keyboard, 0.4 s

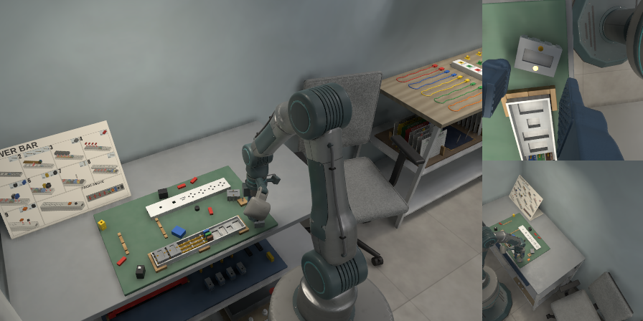R 62 981 880, 1 99 -14, 17 -14 -98, 52. Base. Camera 1862, 1 64 77, 100 -1 0

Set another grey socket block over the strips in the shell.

> d13 f19 w7 e1
